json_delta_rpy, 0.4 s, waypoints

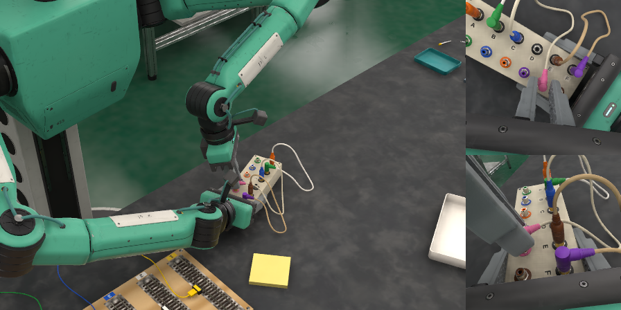R 510 127 21, -26 90 -36, 96 28 0, 70. L 496 106 69, 21 15 -97, 59 -81 0, 15. Camera 1299 -753 1103, -53 56 -63, 73 68 0

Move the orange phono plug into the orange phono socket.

{"right": {"position": {"x": -0.2, "y": -0.7, "z": -3.6}, "rotation": {"roll": 0.5, "pitch": 0.5, "yaw": -0.3}, "grip": 0.54}, "left": {"position": {"x": -2.5, "y": 19.6, "z": 49.7}, "rotation": {"roll": -0.1, "pitch": -0.2, "yaw": 0.0}, "grip": 0.18}}
